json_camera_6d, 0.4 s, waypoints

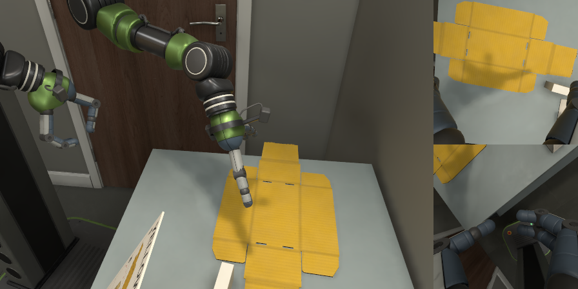R -286 -12 751, 41 80 44, -63 59 -50, 29, tips 0 -24 129, 12 23 131, -12 23 131. L 72 51 733, 42 72 55, -8 63 -77, 126, tips 0 103 127, 12 -102 129, -12 -102 129. Base. Camera 1476, -1 -80 -61
{"right": {"position": [-0.286, -0.012, 0.751], "rotation": [0.660, 0.069, -0.748, -0.630, 0.593, -0.502], "gripper": 0.029, "thumb": [0.000, -0.024, 0.129], "index": [0.012, 0.023, 0.131], "middle": [-0.012, 0.023, 0.131]}, "left": {"position": [0.072, 0.051, 0.733], "rotation": [0.902, -0.280, -0.329, -0.085, 0.632, -0.770], "gripper": 0.126, "thumb": [0.000, 0.103, 0.127], "index": [0.012, -0.102, 0.129], "middle": [-0.012, -0.102, 0.129]}, "base": [0.000, 0.000, 0.000]}

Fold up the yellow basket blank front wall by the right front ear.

{"right": {"position": [-0.282, -0.013, 0.753], "rotation": [0.662, 0.071, -0.746, -0.631, 0.590, -0.503], "gripper": 0.029, "thumb": [0.000, -0.024, 0.129], "index": [0.012, 0.023, 0.130], "middle": [-0.012, 0.023, 0.130]}, "left": {"position": [0.075, 0.052, 0.735], "rotation": [0.903, -0.277, -0.327, -0.085, 0.631, -0.771], "gripper": 0.126, "thumb": [0.000, 0.103, 0.127], "index": [0.012, -0.102, 0.128], "middle": [-0.012, -0.102, 0.128]}, "base": [0.059, 0.079, -0.077]}
